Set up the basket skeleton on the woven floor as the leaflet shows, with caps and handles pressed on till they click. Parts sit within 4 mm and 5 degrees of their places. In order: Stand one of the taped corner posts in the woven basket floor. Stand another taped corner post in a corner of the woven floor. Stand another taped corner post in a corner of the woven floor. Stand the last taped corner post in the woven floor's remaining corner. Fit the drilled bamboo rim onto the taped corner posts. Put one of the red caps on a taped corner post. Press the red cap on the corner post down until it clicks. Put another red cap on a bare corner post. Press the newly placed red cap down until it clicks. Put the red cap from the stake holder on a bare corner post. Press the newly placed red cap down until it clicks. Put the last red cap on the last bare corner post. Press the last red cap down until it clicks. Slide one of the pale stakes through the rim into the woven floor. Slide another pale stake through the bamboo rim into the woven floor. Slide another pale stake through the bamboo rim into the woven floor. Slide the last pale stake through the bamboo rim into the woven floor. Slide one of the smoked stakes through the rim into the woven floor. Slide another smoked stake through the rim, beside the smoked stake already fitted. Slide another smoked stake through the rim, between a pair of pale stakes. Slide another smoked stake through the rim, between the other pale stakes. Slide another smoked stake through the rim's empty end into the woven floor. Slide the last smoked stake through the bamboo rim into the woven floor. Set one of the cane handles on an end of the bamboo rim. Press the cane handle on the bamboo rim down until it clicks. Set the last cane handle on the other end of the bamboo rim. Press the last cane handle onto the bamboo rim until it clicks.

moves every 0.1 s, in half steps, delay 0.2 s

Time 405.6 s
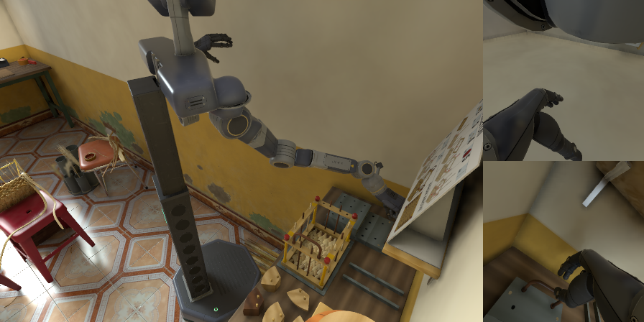C538 R640714428520597484575474439022t515528625i523565625m506565625r490540566l479539560e533656459 L478597573582545536443573538096t515512623i521394624m504394625r487393622l472396602e428667561

hold
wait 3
R499496498
hold
hold
hold
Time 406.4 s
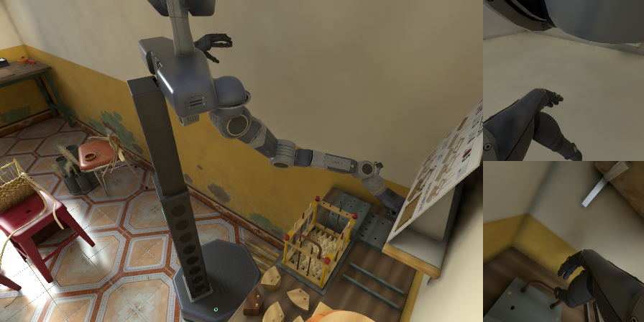C538 R641713428520597484575474439022t515528625i523565625m506565625r490540566l479539560e533656459 L478597573582545536443573538096t515512623i521394624m504394625r487393622l472396602e428667561

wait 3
R499516498
R499534498
R498536497
R498532497
R499526498
R499518498
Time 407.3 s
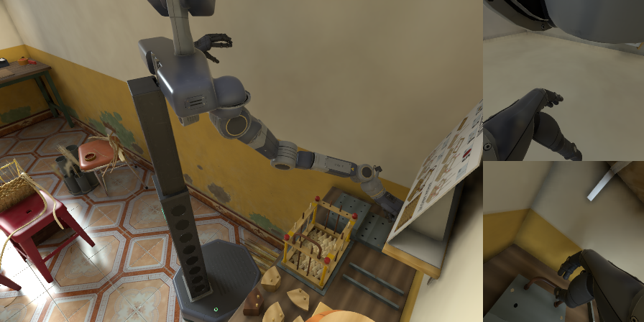C538 R641720427520597484575474439022t515528625i523565625m506565625r490540566l479539560e534656455 L478597573582545536443573538096t515512623i521394624m504394625r487393622l472396602e428667561

R497510499
hold
hold
hold
Rt500506500i500495500m500495500
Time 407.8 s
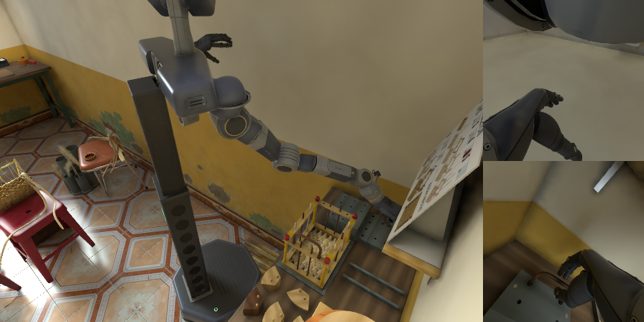C538 R641724427520597484575474439022t515528625i523565625m506565625r490540566l479539560e535656453 L477597573582545536443573538096t515512623i521394624m504394625r487393622l472396602e428667561

hold
Rt500506500i500495500m500494500
Rt500505500i500495500m500494500
Rt500505500i500495500m500494500
Rt500505500i500494500m500494500
R499498498t500500499i500494500m500499500
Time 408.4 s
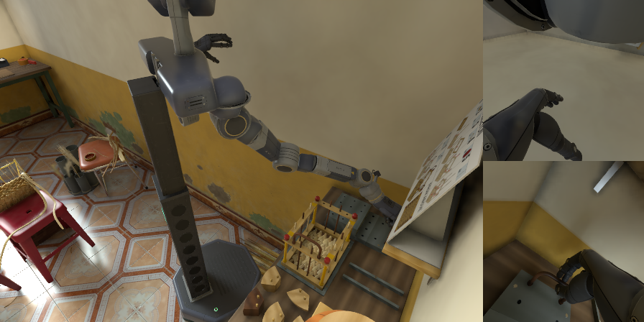C538 R641724427520597484575474439007t515536625i524558626m506557626r490540566l479539560e535656454 L478597573582545536443573538096t515512623i521394624m504394625r487393622l472396602e428667561

Rt500506498i500497499m500497498
Rt501513496i499496498m499495497r500500498l500500498
Rt502518494i498495497m499493496r500500497l501500497
R499486498i498494497
R499462498500498500500i498492497m500492497r500500497l501501497e492496524
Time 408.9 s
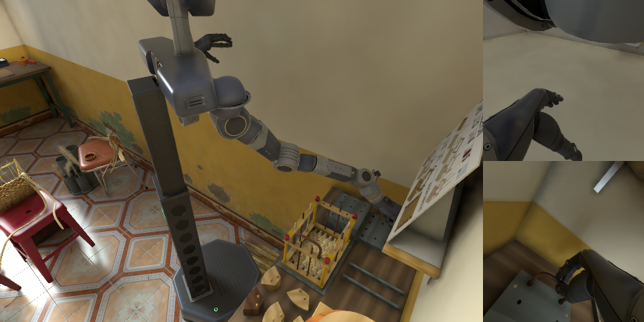C538 R641724427520597484575474439004t515537625i524556626m506556626r491540564l479539558e535656453 L478597573582545536443573538096t515512623i521394624m504394625r487393622l472396602e428667561

R494446502500490500500t501515495r500500497
R487442501500476500500l500500498
R474446500498468501500m499492496r499500497l500500498
R461450499498464501500
R452454499500464500500r500501497l500501498
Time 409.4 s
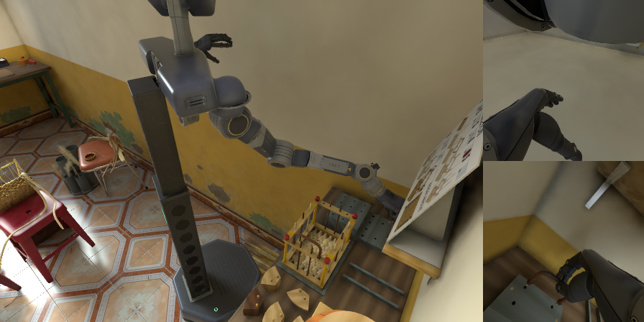C538 R637710428523597487585474454004t515537625i523556626m506556626r490540559l479540554e528658462 L477597574582545536443573538096t515512623i521394624m504394625r487393622l472396602e428667561

R451454501500462500500
R452456502500462500500
R452456502500462500500r499501499l500501498
R451456505501462502500
R451456505501462502500
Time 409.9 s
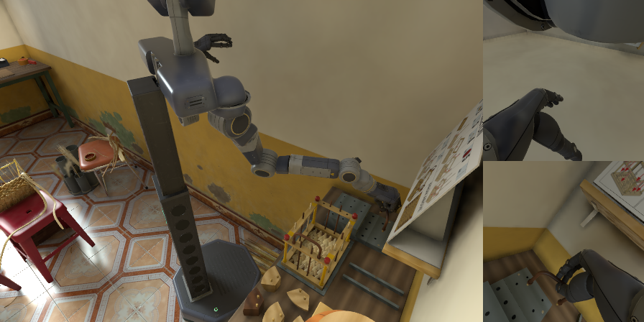C538 R625698429527596495595473483004t515537625i523556626m506556626r490541557l479541552e514668457 L477597573582545536443573538096t515512623i521394624m504394625r487393622l472396602e428667561

R450458503501462502500r500501499
R450458503501462502500
R451456505501462502500
R450458503499462503500
R449460502499462503500
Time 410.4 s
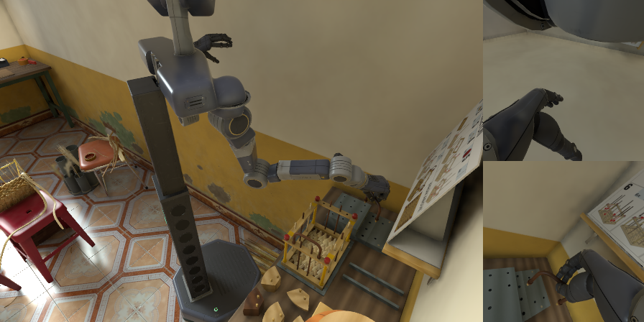C538 R612685431527596504595473518004t515537625i523556626m506556626r490542556l478541551e509672449 L477597573582545536443573538096t515512623i521394624m504394625r487393622l472396602e428667561

R447466503501462502500
R447472503501462502500
R446480504502462503500
R443488503502464503500
R441496504499464503500
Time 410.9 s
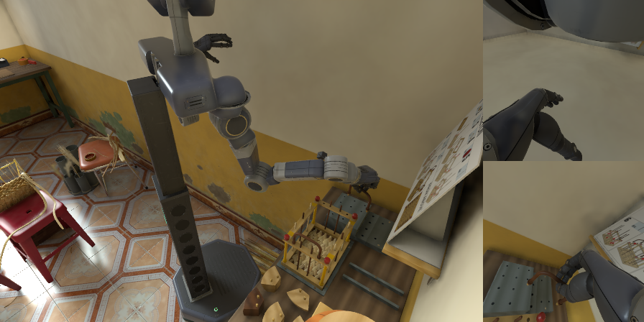C538 R598676433524596513582473550004t515537625i523556626m506556626r490542556l478541551e511672446 L477597573582545536443573538096t515512623i521394624m504394625r487393622l472396602e428667561

R441506504499464503500
R444518502500466504500
R458532501500474504500
R477544501502486503500
R490540499501494502500
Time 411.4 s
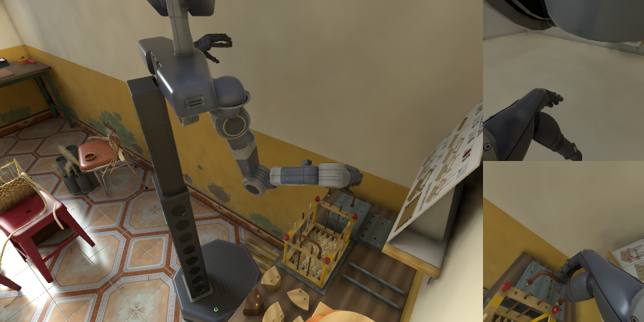C538 R583680435518597519562474574004t515537625i523556626m506556626r490542556l478541551e508673443 L477597573582545536443573538096t515512623i521394624m504394625r487393622l472396602e428667561

R494520499
hold
hold
hold
hold
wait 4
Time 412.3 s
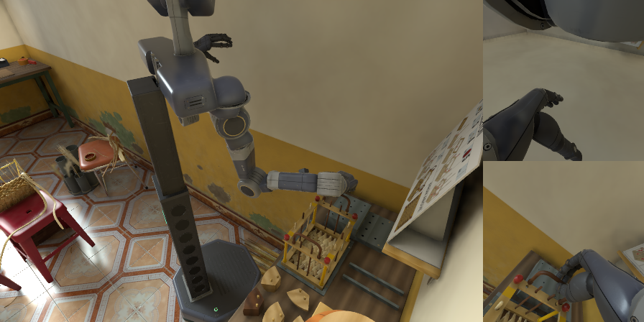C538 R582684435517597519561474575004t515537625i523556626m506556626r490542556l478541551e505674442 L477597573582545536443573538096t515512623i521394624m504394625r487393622l472396602e428667561

hold
R499500498500498500500
R502500499499496498500
R502500499499496498500
R502500499499496498500
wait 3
